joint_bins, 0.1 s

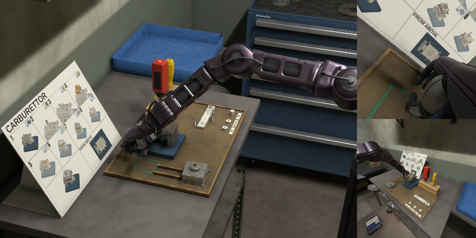R joints 48 99 -103 60 80 -26 77, 167 -756 933, 0 0 -100, 1 -100 0, 8, tips 15 24 91, 15 54 92, 5 37 62, -8 34 55, -18 33 50. Torso joints 752. Base. Camera 1495 -35 2002, -78 -34 -53, -40 91 1

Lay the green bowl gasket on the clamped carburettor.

128 128 128 128 128 128 128 32 128 128 129 127 131 130 128 128 129 128 128 128 128 127 129 128 128 128 128
